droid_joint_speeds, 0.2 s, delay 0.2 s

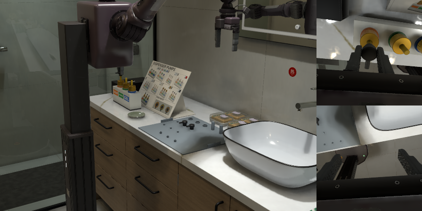R joints -22 139 31 102 -78 43 130, 460 -316 499, 0 0 -100, 0 -100 0, 110. L joints 75 79 -95 48 -73 11 -112, 365 694 199, 0 0 -100, 13 -99 0, 28. Torso joints 885. Base. Camera -519 -1685 746, 42 86 -29, 90 -44 0

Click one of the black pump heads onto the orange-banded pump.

[-0.01, 0.01, 0.01, 0.00, 0.00, 0.00, 0.01, 0.00, -0.12, -0.07, -0.02, -0.09, 0.11, 0.08, 0.00, 0.82, 0.000, 0.000, 0.000, 0.00]
